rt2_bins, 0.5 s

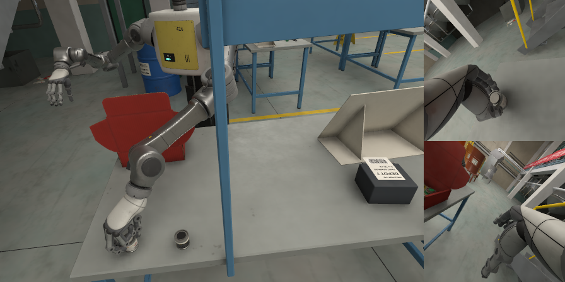R 497 -404 1001, 23 13 -97, 84 48 26, 104, tips 9 -10 133, 25 110 136, 6 112 135, -12 113 132. L 863 285 833, 0 0 -100, -98 22 0, 33, tips 14 -25 134, 26 -74 135, 7 -74 135, -11 -44 65. Base. Camera 1114 727 1409, -73 -43 -54, -46 88 -8

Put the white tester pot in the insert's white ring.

0 128 128 128 128 128 128 0 128 128 128 128 128 128 128 128 128 128 128 128 127 128 129 128 128 128 211 128 128 127 128 128 128 128 128 128 128 126 126 128 128 128
